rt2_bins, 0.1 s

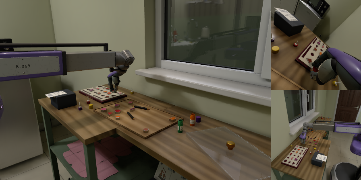R 680 334 75, -2 3 -100, -25 97 3, 17, tips 15 30 122, 23 60 122, 7 64 123, -8 30 75, -18 32 67. Base. Camera 307 -787 429, 40 87 -29, 90 -43 -3

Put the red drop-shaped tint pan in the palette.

0 132 147 127 128 128 123 217 128 128 128 128 128 128 128 128 128 128 128 128 128 128 128 128 128 128
